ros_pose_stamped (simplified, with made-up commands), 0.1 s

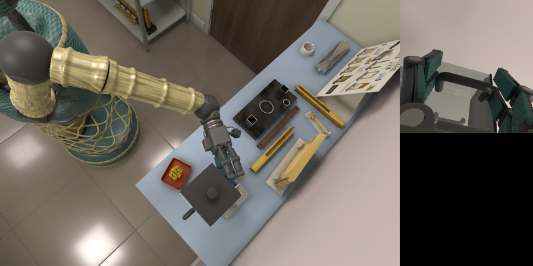R 827 -469 344, 40 -92 -4, 4 -3 100, 77. Base. Camera 705 -609 1091, 2 33 -94, 99 9 5
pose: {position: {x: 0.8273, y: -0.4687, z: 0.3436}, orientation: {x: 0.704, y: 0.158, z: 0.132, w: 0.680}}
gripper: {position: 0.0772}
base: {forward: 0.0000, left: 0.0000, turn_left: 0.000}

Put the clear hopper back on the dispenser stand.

pose: {position: {x: 0.8706, y: -0.4443, z: 0.3461}, orientation: {x: 0.703, y: 0.175, z: 0.127, w: 0.677}}
gripper: {position: 0.0628}
base: {forward: 0.0002, left: 0.0000, turn_left: 0.000}
